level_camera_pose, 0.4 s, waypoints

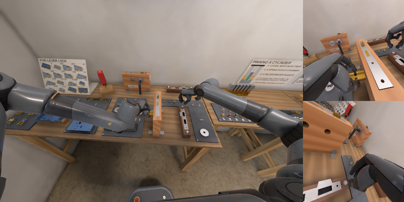R 231 521 507, 0 100 0, -66 0 75, 11, tips 17 33 124, 25 61 124, 6 61 125, -13 40 67. L -22 492 384, 38 92 7, 14 2 -99, 13, tips 17 -26 123, 25 -66 124, 6 -45 64, -14 -43 56. Base. Camera 614, 0 71 70, 100 0 0
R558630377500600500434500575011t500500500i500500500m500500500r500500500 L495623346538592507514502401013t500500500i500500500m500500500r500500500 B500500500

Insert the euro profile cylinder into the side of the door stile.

R558630377500600500434500575012r500500499 L497623346538592507514502401000t503485496i498516495
